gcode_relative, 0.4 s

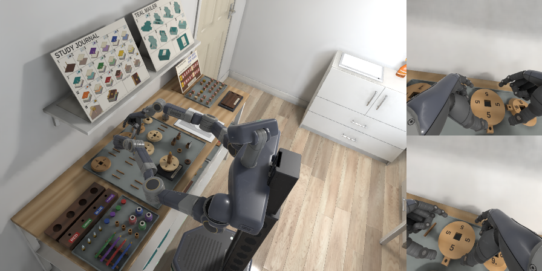R 724 -279 64, 9 46 -88, 99 -16 2, 59, tips 15 -4 124, 15 97 125, 6 44 74, -9 40 66, -22 39 59. L 721 -188 64, 15 -67 -73, -98 -20 -1, 59, tips 15 3 124, 15 -97 125, 6 -44 74, -10 -40 66, -21 -39 59. Base. Camera 106 822 1321, 12 -70 -70, -94 -31 15

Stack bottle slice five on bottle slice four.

T1 G91 G1 X0.2 Y0.3 Z-0.8 A-0.3 B0.3 C0.1 S58.3
T2 G91 G1 X1.8 Y0.2 Z-1.6
